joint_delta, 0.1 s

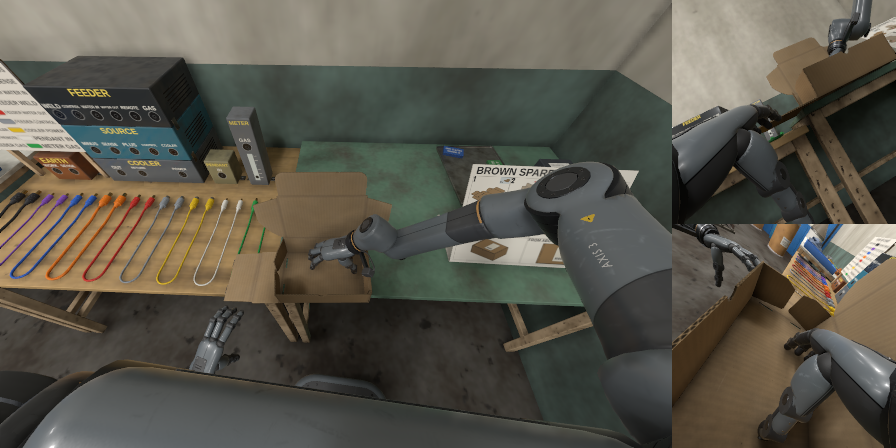R joints 80 31 -124 85 -8 7 86, 461 55 792, 1 -1 -100, 9 100 -1, 96, tips 16 -15 119, 30 111 120, 6 115 118, -19 114 117. L joints -41 -1 26 87 131 -64 -121, 256 308 717, 74 -25 -62, -64 1 -77, 96, tips 16 30 113, 31 -120 115, 6 -121 116, -19 -121 112. Torso joints 715. Base. Camera 119 7 1462, 60 7 -79, 12 -99 0

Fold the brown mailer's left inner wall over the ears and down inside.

R496480485477507506505499t501509503i500495502m500500501r500500500 L585508545363510418379500t501505495i501492493m500492493r499493494 B500500500
